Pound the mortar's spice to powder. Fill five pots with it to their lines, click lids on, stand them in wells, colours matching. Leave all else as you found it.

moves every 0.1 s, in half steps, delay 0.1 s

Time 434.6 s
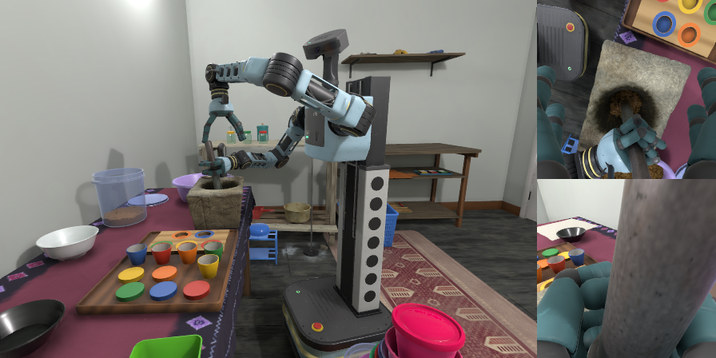C514 R431547513432504427427500568000t519512614i519483584m481479581r481509605e506556617 L459523492508598480407500464112t519566631i519434631m481434631r481566631e510478449

R515558462i500494500e512532465
R525390467m500499506e441460492
R527316479i500494499r500509488e408422515
R523352486502498499500e426434513
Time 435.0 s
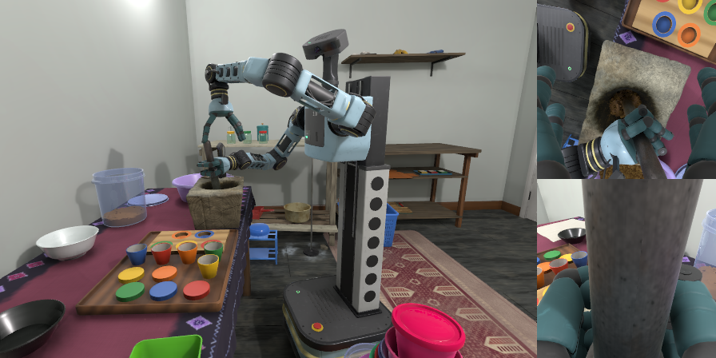C514 R432545507432505427427500568000t519512614i519483584m481480581r481510605e503556613 L460523492508598480407500464112t519566631i519434631m481434631r481566631e510478449

R520438496i500494500e465464509
R510474499i500495501m500498505e483482506
Ri500496501m500498504e489488504
Rm500497504e490490503
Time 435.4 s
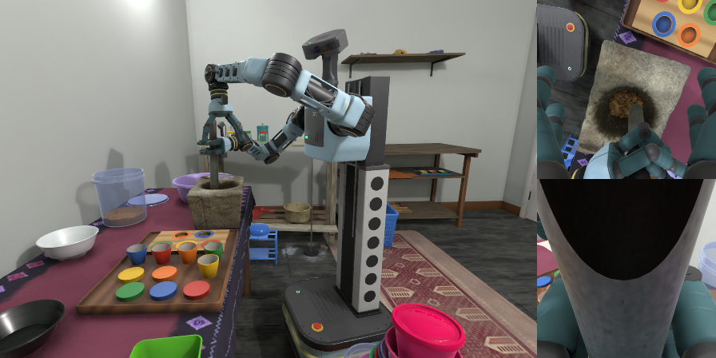C514 R434533506432505426426500568000t519512614i519483584m481480581r481510605e499553614 L460523492507598480407500464112t519566631i519434631m481434631r481566631e510478449

Rm500497503e490490503
Re490490503
Rm500496502e490490503
R508580493e534534493
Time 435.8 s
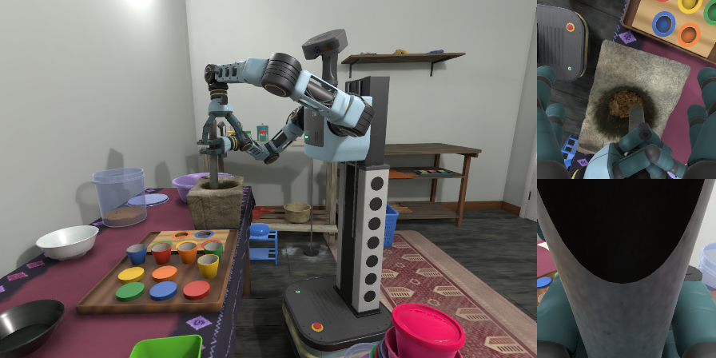C514 R434533506433504426426500567000t519512614i519483584m481480581r481510605e499553614 L460523492508598480407500464112t519566631i519434631m481434631r481566631e510478449

R514714485e605596460
R529670484m500495501e590578473
R542468493e492492507
R549420501i500494500e473470526
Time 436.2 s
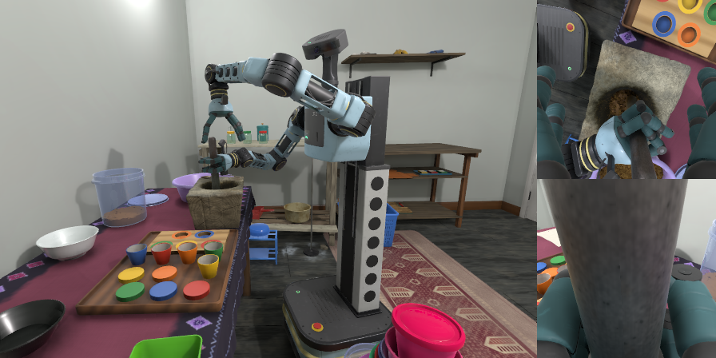C514 R436555504433505426426500567000t519512614i519483584m481480581r481510604e511563610 L460523492507598480407500464112t519566631i519434631m481434631r481566631e510478449

R545558504502500499500i500494499m500496502e554524504
R545592515i500494500m500496503e565530513
R536436526i500495501e481466538
R530406534i500496501e463450554
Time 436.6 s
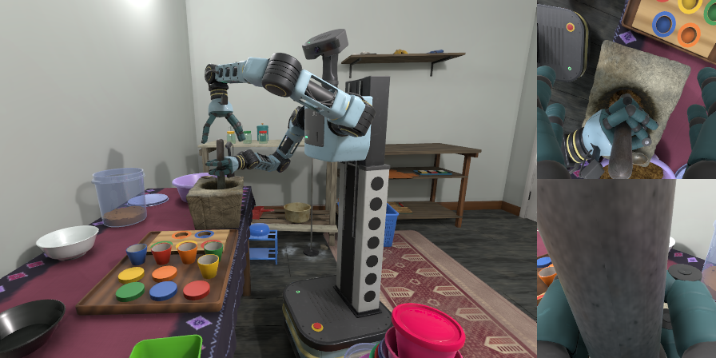C514 R443556505433505426426500568000t519512614i519483584m481479581r481510605e515564613 L460522492507598481407500464112t519566631i519434631m481434631r481566631e510478449

R520544536m500497503e543502528
R518604536e567518525
R505462536e481458546
R497392537m500497503e437424558
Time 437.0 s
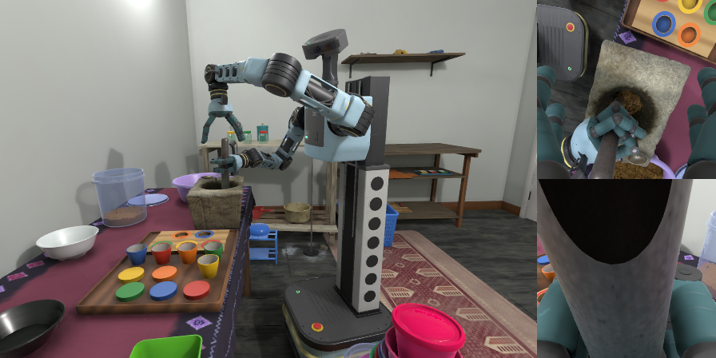C514 R445555511433504426426500567000t519512614i519483584m481479581r481510605e518562619 L460522492507598480407500464112t519566631i519434631m481434631r481566631e510478449

R481514538e501482529
R481612531e551524501
R480514521e491480518
R477382514m500497503e412412539
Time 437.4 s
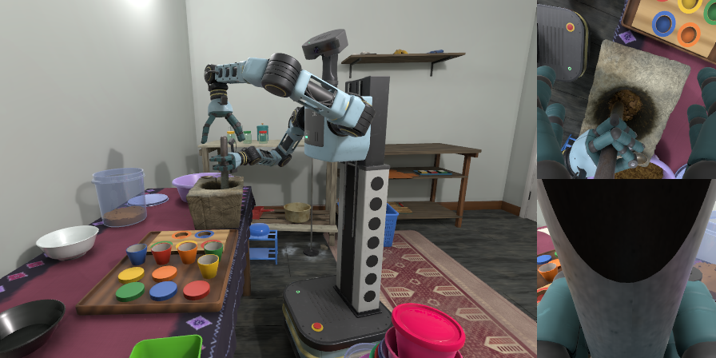C514 R442554516433504426426500567000t519512614i519483584m481479582r481510606e518560622 L460522492507598480407500464112t519566631i519434631m481434631r481566631e510477449

R464468512m500497503r500509488e451462518
R465604507m500497503r500509488e519530473
R473564494e498516480
R480396483e423440504
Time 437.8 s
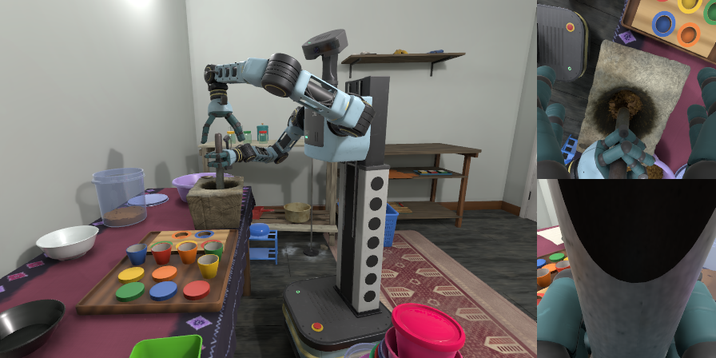C514 R435555518433504426426500568000t519512614i519483584m481479581r481510605e515558622 L459523492508598480407500464112t519566631i519434631m481434631r481566631e510478449

R481422475i500494499e436462496
R475574468e511542448
R490588463i500494500e514546451
R502428461i500495501e444470482
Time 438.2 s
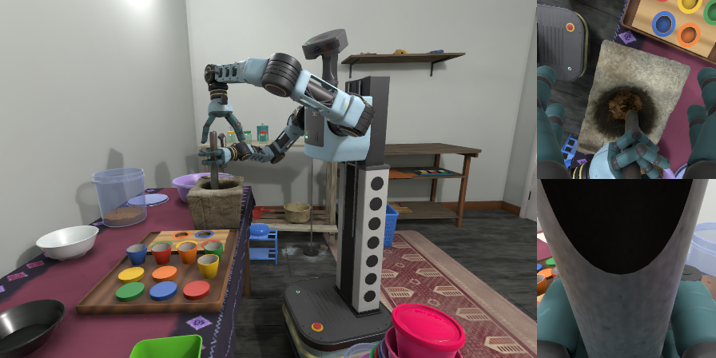C514 R431553514433505426426500568000t519512614i519483584m481479581r481510605e511560617 L460523492507598480407500464112t519566631i519434631m481434631r481566631e510478449

R514422460i500494500e446470490
R514566460i500494499r500509488e523540455
R526582464i500494500e531544465
R533424473i500495501e460474494
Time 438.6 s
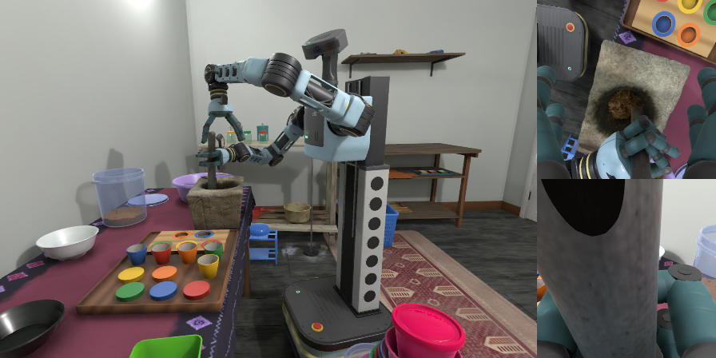C514 R432554507432505426426500568000t519512614i519483584m481480581r481510605e509562612 L460523492507598480407500464112t519566631i519434631m481434631r481566631e510478449

R542422480i500494499m500498504e467474509
R543568482m500498505e553538481
R548580493e555538495
R546418506i500495501e474470523
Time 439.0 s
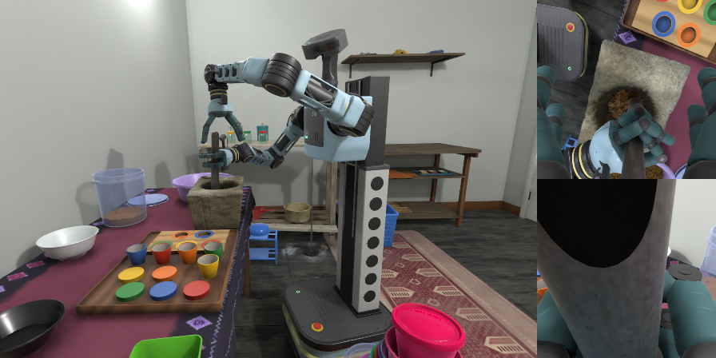C514 R437554504432505426426500568000t519512614i519483584m481480581r481510605e512564610 L459523492508598480407500464112t519566631i519434631m481434631r481566631e510478449

R543420518i500494499r500508488e475464540
R538566521i500495501e562522516
R534582529e561520527
R524420534i500496501m500497504e470450550
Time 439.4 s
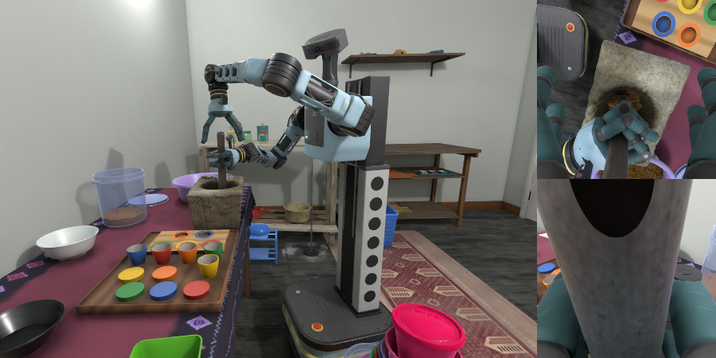C514 R443554506432505427426500568000t519512614i519483584m481480581r481510604e516564614 L459523492508598481407500464112t519566631i519434631m481434631r481566631e510478449

R513416542e462442558
R505560541502500499500m500497503e545506523
R502602537e557516521
R491452532m500496503e467448542
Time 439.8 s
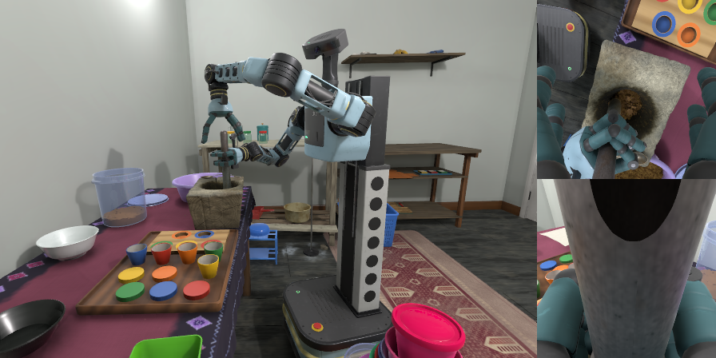C514 R444553512432505427427500568000t519512614i519483584m481480581r481510604e518562620 L459523492508598481407500464112t519566631i519434631m481434631r481566631e510478449

R485392530505500496500e427416553
R474516529503500497500r500509488e492482520
R476618523505500496500r500509488e542532488
R476524510e489490504
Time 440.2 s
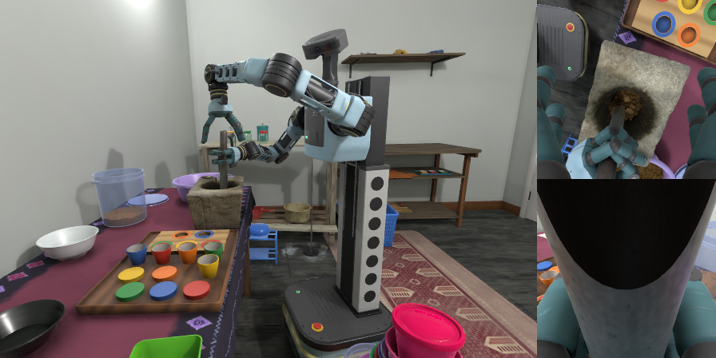C514 R440550517432505427426501568000t519512614i519483584m481479581r481510605e516558623 L459523492508598480407500464112t519566631i519434631m481434631r481566631e510478449

R475374502e412416526
R472414497r500509488e430444516
R475546493r500509488e500516479
R480666490e556576446
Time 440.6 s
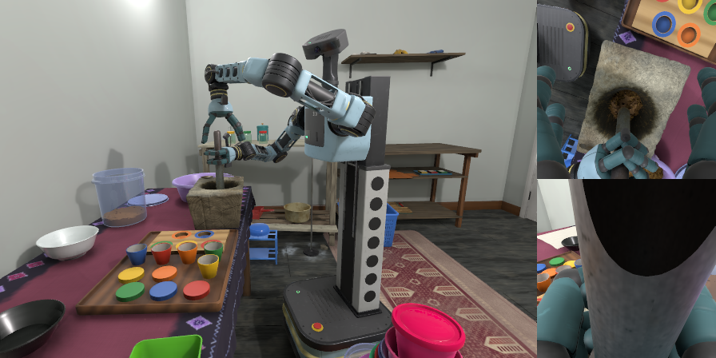C514 R435544517432504427427500568000t519512614i519483584m481479581r481510605e510554624 L459523492508598480407500464112t519566631i519434631m481434631r481566631e510478449

R485546480m500497503e496520474
R490370474e408426507
R495310477i500494499m500497504e389398521
R504346486504500499500e418414518
